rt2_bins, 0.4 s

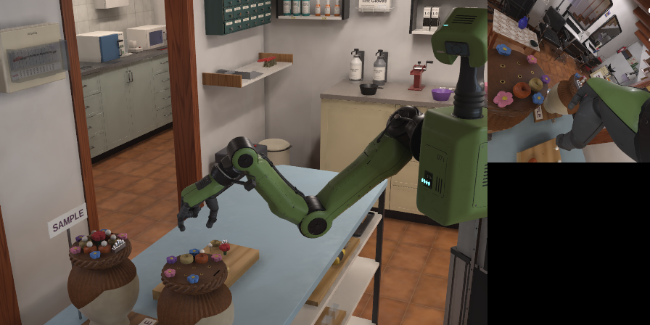R 624 -279 1100, 5 -26 -96, 100 -3 6, 35, tips 15 12 124, 15 81 125, 6 44 74, -10 40 66. Base. Camera 979 1012 1734, -33 -88 -33, -93 36 -3

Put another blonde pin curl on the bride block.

0 103 66 79 156 128 34 161 128 128 128 128 128 128 128 128 128 128 128 128 128 128 128
